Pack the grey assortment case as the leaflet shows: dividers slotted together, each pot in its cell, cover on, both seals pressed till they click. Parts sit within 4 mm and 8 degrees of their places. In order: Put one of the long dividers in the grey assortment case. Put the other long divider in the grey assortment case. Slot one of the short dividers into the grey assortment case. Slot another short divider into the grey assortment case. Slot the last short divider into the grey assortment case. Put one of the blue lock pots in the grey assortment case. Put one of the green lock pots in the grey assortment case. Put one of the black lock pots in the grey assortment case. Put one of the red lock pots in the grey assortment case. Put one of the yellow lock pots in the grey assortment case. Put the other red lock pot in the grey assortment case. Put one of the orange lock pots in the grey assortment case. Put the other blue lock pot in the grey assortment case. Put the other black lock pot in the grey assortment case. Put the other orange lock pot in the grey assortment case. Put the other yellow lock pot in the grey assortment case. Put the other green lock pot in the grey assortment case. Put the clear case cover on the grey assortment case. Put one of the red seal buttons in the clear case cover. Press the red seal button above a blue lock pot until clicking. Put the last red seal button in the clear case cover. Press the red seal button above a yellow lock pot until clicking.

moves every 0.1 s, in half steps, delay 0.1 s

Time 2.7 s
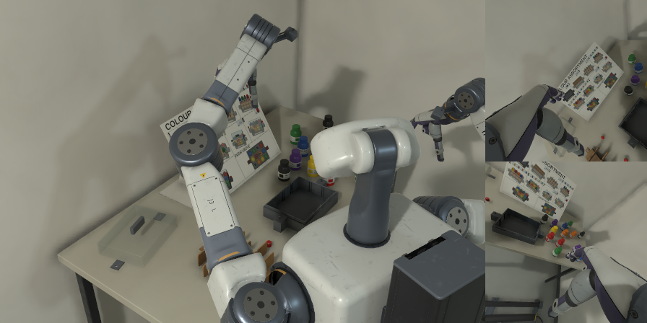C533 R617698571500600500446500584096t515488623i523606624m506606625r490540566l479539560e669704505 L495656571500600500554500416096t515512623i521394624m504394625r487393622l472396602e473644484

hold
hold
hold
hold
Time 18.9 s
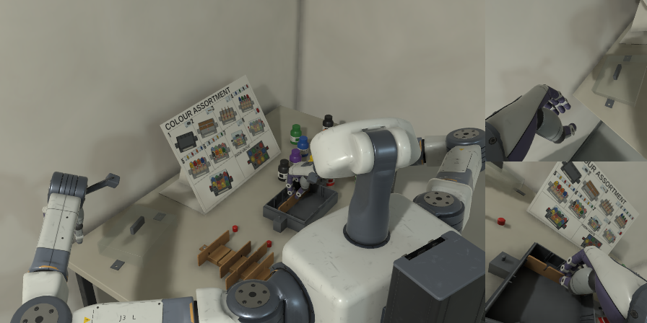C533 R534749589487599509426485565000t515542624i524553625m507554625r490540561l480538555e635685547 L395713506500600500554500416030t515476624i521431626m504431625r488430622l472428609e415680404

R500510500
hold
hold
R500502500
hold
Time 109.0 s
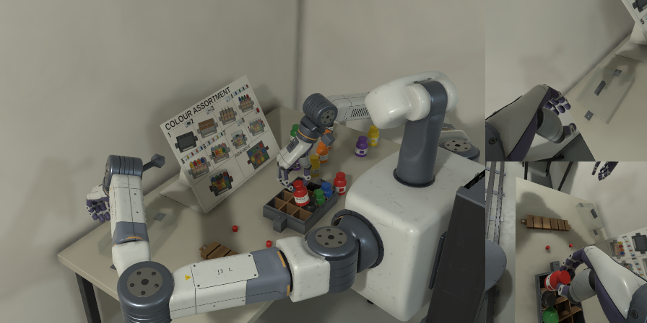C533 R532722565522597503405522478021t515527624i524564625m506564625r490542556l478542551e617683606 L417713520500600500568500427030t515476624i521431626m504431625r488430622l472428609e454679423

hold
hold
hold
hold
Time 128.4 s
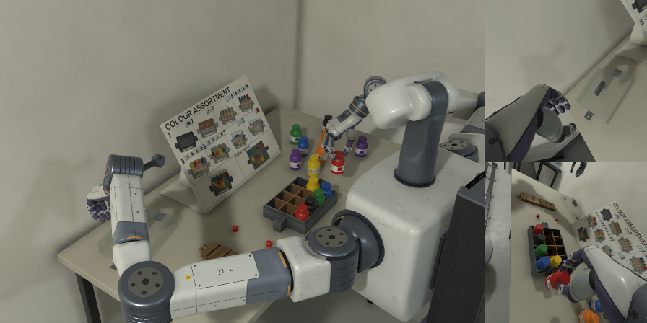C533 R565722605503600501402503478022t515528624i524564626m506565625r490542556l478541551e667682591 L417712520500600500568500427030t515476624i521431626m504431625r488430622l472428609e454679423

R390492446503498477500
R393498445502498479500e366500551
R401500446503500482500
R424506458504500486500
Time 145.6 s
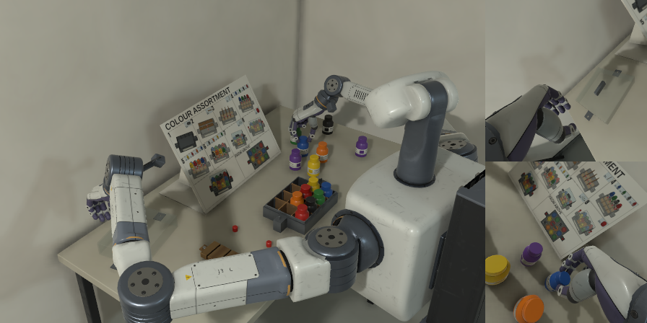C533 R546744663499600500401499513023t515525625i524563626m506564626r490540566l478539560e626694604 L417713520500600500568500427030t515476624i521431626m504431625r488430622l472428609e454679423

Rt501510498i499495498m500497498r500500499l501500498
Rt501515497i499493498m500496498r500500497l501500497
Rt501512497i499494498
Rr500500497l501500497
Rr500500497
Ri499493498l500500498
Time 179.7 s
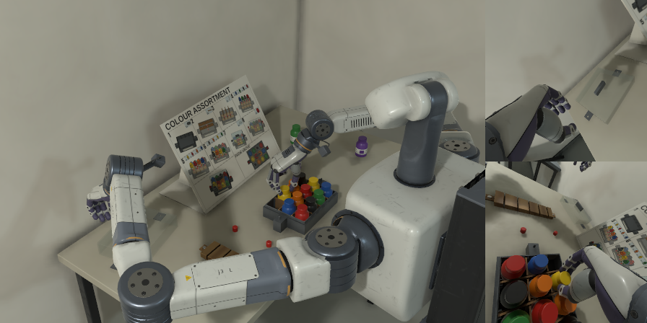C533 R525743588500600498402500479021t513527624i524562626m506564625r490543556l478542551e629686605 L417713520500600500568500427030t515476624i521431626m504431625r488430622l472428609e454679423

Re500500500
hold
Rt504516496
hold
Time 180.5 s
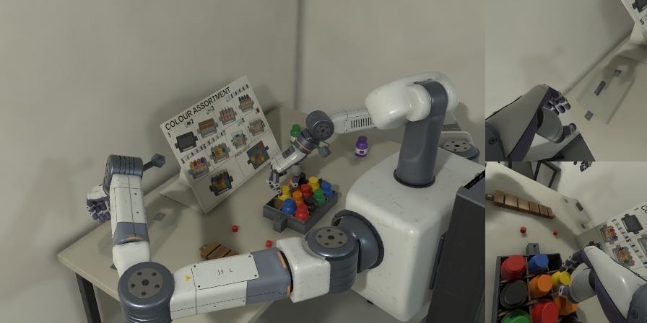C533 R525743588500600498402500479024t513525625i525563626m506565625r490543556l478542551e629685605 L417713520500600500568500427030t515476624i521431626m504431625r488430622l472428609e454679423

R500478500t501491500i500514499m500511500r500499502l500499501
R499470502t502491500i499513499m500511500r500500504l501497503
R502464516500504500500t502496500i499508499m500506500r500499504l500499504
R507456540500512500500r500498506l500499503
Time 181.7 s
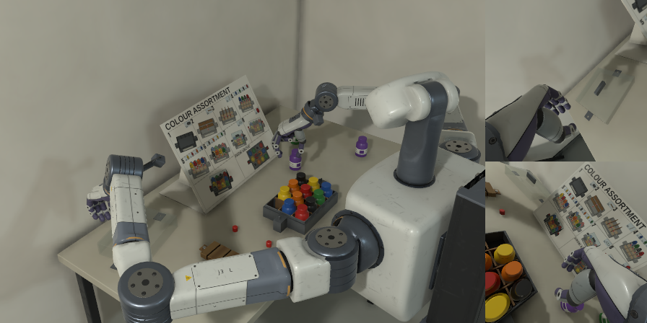C533 R532733628500600498402500522042t515518624i524575625m507576625r490541566l479539560e635681604 L417713520500600500568500427030t515476624i521431626m504431625r488430622l472428609e454679423

R519500621503538499500
R519500621503538499500
R519500621502538501500
R519500621502536501500e460492507
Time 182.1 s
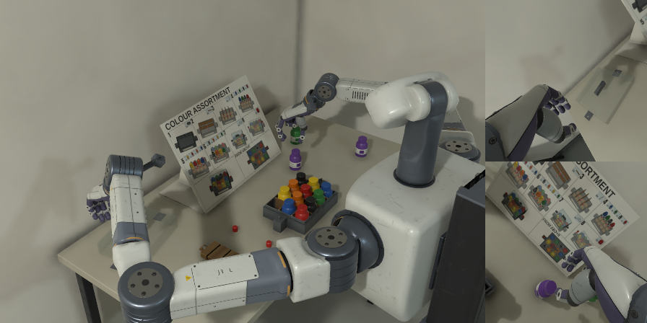C533 R535733651500600499411500545042t515518624i524575625m507576625r490541566l479539560e631682605 L417713520500600500568500427030t515476624i521431626m504431625r488430622l472428609e454679423

R519500621503536499500e455494503
R519498621503538499500e444494505
R518504614503538499500
R515508604502534501500
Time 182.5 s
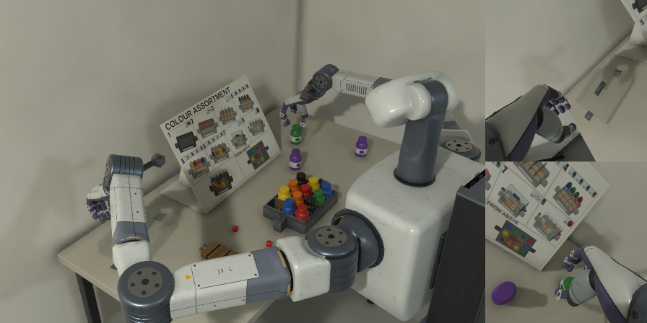C533 R539733671500600499422500563042t515518624i524575625m507576625r490541566l479539560e624681606 L417713520500600500568500427030t515476624i521431626m504431625r488430622l472428609e454679423

R510514580502526501500
R507524546
R501526518
R500520504
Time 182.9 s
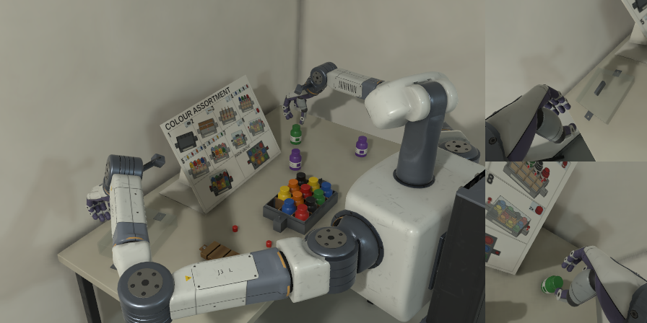C533 R541736684499600499432500574042t515518624i524575625m507576625r490541566l479539560e612683606 L417713520500600500568500427030t515476624i521431626m504431625r488430622l472428609e454679423

R500510500501500498500
hold
R498500499
hold
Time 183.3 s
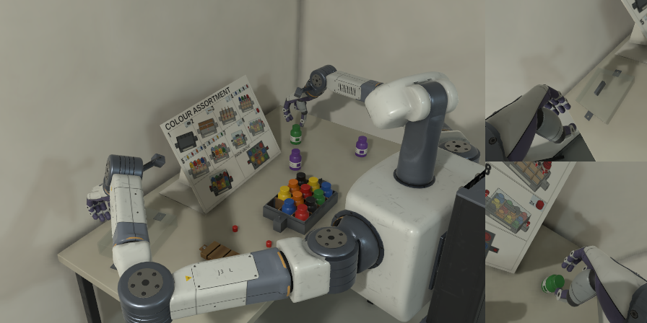C533 R541738685500600500433500574042t515518624i524575625m507576625r490541566l479539560e611684606 L417713520500600500568500427030t515476624i521431626m504431625r488430622l472428609e454679423

hold
R503504499t500505500i500495500m500495500
R503512499
R504522500t500505500i500495500m500495500
R503530499t500505500i500495500m500495500
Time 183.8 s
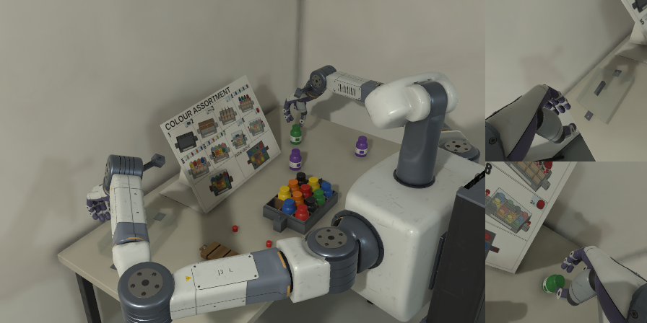C533 R541739684500600500433500574034t515522625i524571625m507571625r490541566l479539560e612685606 L417713520500600500568500427030t515476624i521431626m504431625r488430622l472428609e454679423

R503528499t500504500i500495500m500495500
R503520499t500505500i500495500m500495500
R502508501t500505500i500495500m500495500
R500504500t500500499i500497500m499500500
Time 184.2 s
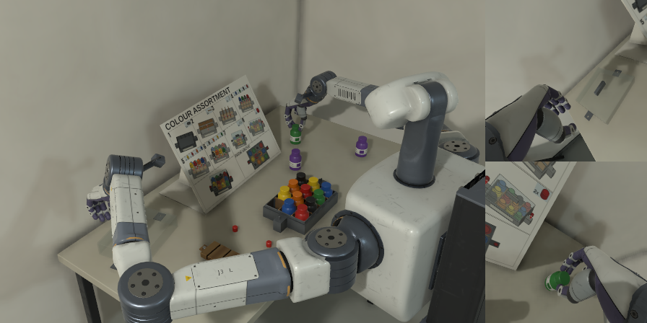C533 R541744684500600500432500574025t515526625i524566625m507567625r490541566l479539560e612687605 L417713520500600500568500427030t515476624i521431626m504431625r488430622l472428609e454679423

Rt500506498m500498499l500500499
Rt501512497i499496498m500495498r500500497l500500497
Rm500495498
Rr500500497l501500497
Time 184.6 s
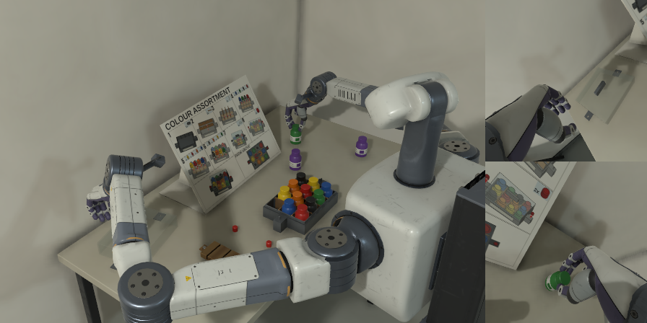C533 R541744684500600500433500574023t515527624i524564626m506566625r490541565l479539559e612687605 L417713520500600500568500427030t515476624i521431626m504431625r488430622l472428609e454679423

Rt501510498i499495499r500500497l501501498
Rl501501498
Rr500500497l500500498
R500494500
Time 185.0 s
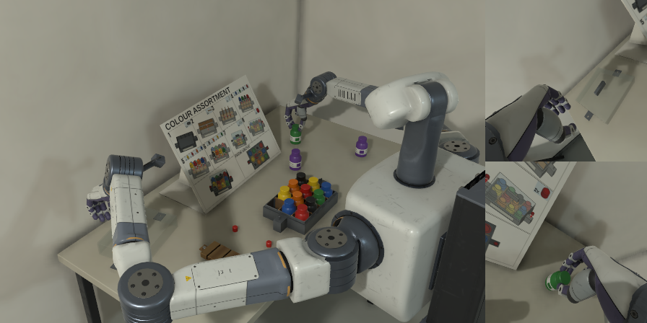C533 R541744684500600500433500574022t515528624i524565625m506566625r490541561l479540555e612687605 L417713520500600500568500427030t515476624i521431626m504431625r488430622l472428609e454679423

R500482500r500501497l500500498
R500458500
R500428500
R499404493r499501498l500501498e514452504
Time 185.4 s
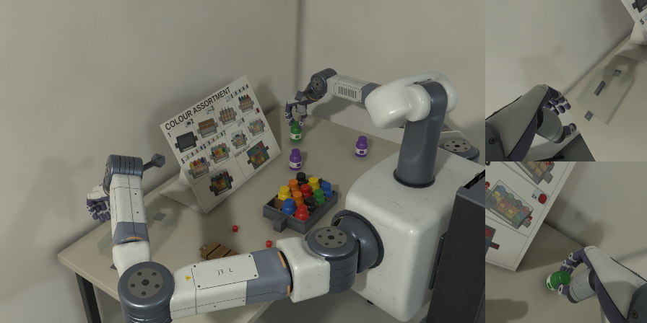C533 R541739684500600500433500574022t515528624i524565625m506566625r490541558l479540553e612686606 L417713520500600500568500427030t515476624i521431626m504431625r488430622l472428609e454679423

R496396479499496502500e523448503
R492414451501488503500e549460501
R485446420502476505500t501511497m500494498r500501499l500501499e570478499
R483476395501468507500t501513497i499494498
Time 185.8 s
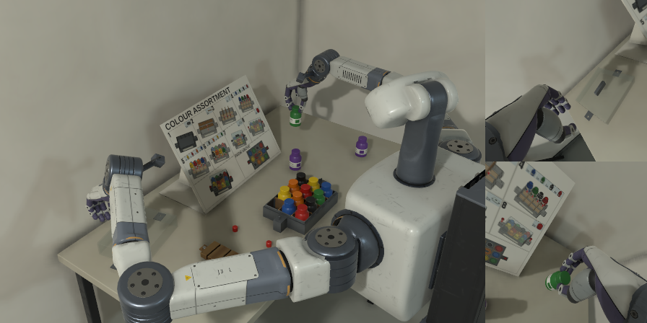C533 R540721676499600501427498569022t515528624i524565625m506566625r490542556l478541551e621676606 L417713520500600500568500427030t515476624i521431626m504431625r488430622l472428609e454679423

R479494383501464507500t501514496i499493498m500493498
R478498381501464507500
R477500378501464507500
R479502379501464509500
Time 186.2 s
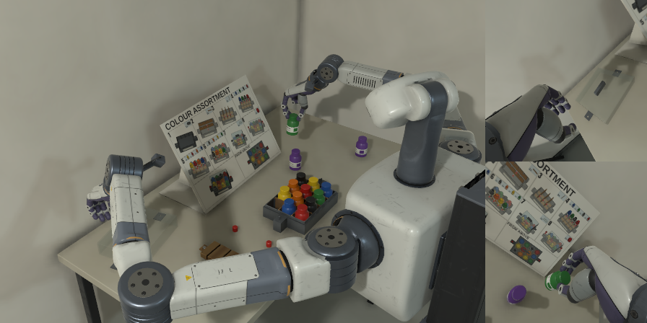C533 R536720654494600502414494550022t515528624i524564625m506566625r490543556l478542551e633677605 L417713520500600500568500427030t515476624i521431626m504431625r488430622l472428609e454679423

R479502379501464509500e541506491
R479502379501464507500e532498491
R478500381501464507500
R478502381501466507500
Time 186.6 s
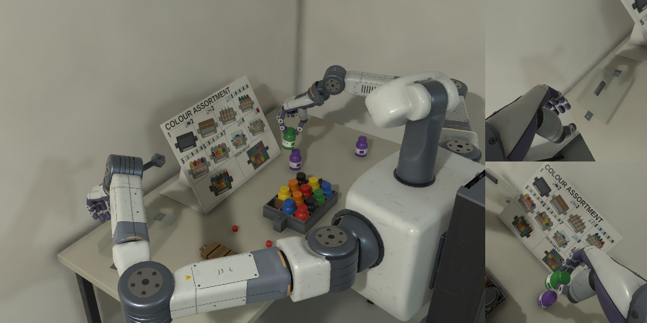C533 R532720631489599502405489529022t515528624i524564625m506566625r490543556l478542551e640678603 L417713520500600500568500427030t515476624i521431626m504431625r488430622l472428609e454679423

R478500381501466509500
R478502381501466507500
R477500382501464507500
R477500382503464508500
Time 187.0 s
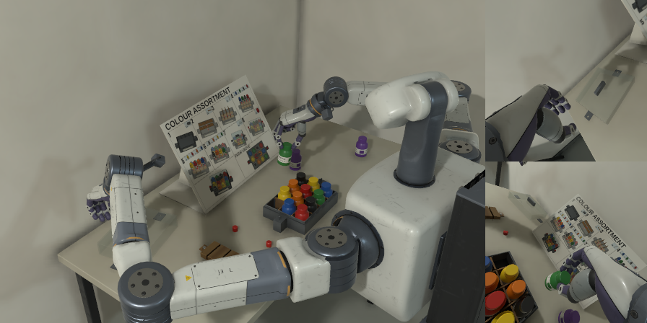C533 R527720609483599500402484507022t515528624i524564625m506566625r490543556l478542551e641679603 L417713520500600500568500427030t515476624i521431626m504431625r488430622l472428609e454679423

R478500381501464507500e490500504
R479502383501466507500
R482500393501468507500
R484506418502476505500
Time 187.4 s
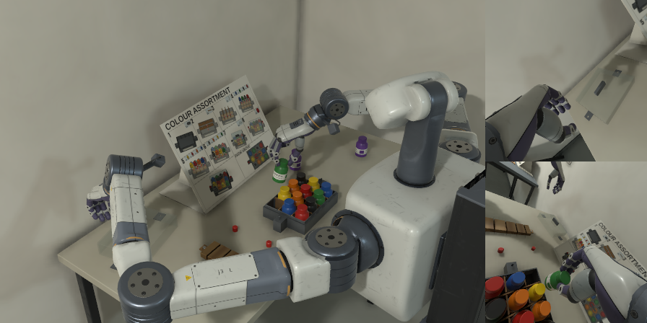C533 R524720589479598498403479487022t515528624i524564625m506566625r490543556l478542551e639679604 L417713520500600500568500427030t515476624i521431626m504431625r488430622l472428609e454679423

R491514449501486503500
R496520479499494502500
R499516493
R500510500
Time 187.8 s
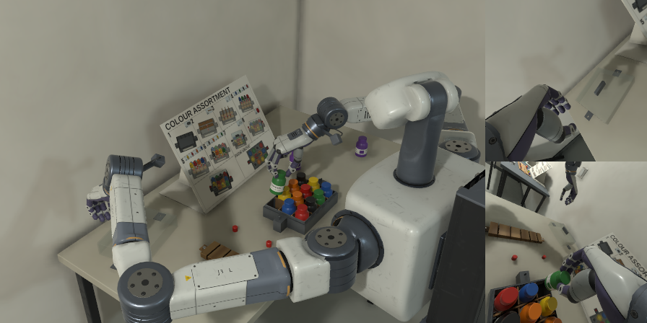C533 R522723580478597497405477478022t515528624i524564625m506566625r490543556l478542551e636682604 L417713520500600500568500427030t515476624i521431626m504431625r488430622l472428609e454679423

hold
hold
R500500500
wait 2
R496516498503500499500
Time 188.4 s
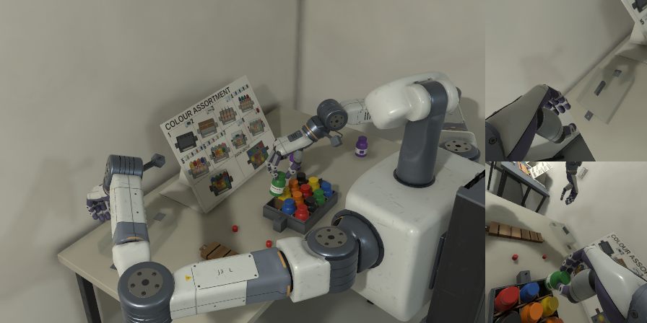C533 R522724580477597497405477478022t515528624i524564625m506566625r490543556l478542551e636682604 L417713520500600500568500427030t515476624i521431626m504431625r488430622l472428609e454679423

R493532497504500500500
R494544498
R498540499
R500532500
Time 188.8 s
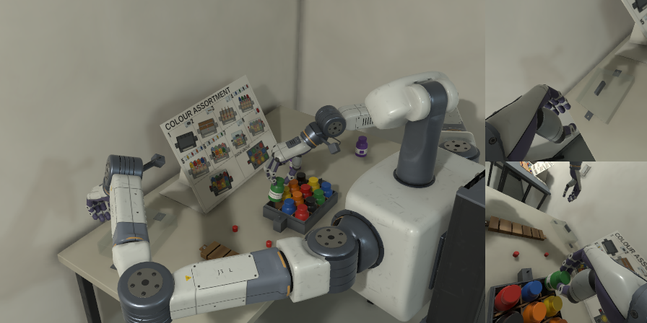C533 R521729580478597498405478478022t515528624i524564625m506566625r490543556l478542551e635684604 L417713520500600500568500427030t515476624i521431626m504431625r488430622l472428609e454679423

R500520500
R506514500
R512510503
R510506502
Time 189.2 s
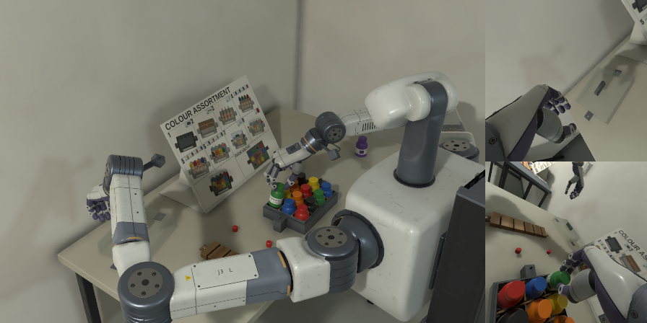C533 R522734580478597499405478478022t515528624i524564625m506566625r490543556l478542551e636686604 L417713520500600500568500427030t515476624i521431626m504431625r488430622l472428609e454679423

R503508499501500498500
R488514497503500488500t501513497m500492497e469492507
R477522497504500476500
R473528497505500467500
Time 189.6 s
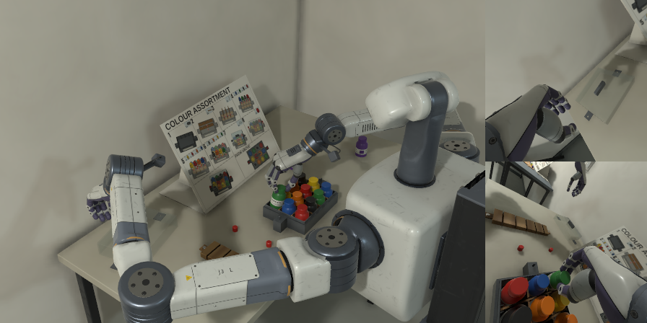C533 R522736580482598499404482477022t515528624i524564625m507566625r490543556l478542551e635686604 L417712520500600500568500427030t515476624i521431626m504431625r488430622l472428609e454679423

R476532496505500467500
R486528498505500478500
R494522500
R500516500
